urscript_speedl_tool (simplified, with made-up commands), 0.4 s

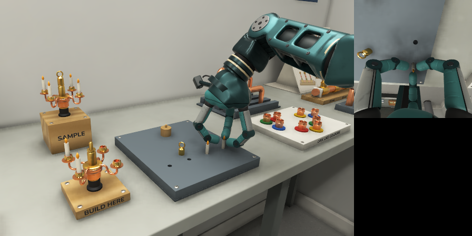R 114 263 542, 0 100 0, 98 0 18, 19, tips 0 -18 137, 15 9 136, -15 9 137. Camera 286, 1 36 93, 100 -4 0

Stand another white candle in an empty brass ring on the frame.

speedl(in_tool([0.001, 0.000, 0.016, 0.00, 0.00, 0.00]), a=5)
rq_move(222)
set_thumb([0.000, 0.000, 0.000])
set_index([0.000, 0.000, 0.000])
set_middle([0.000, 0.000, 0.000])
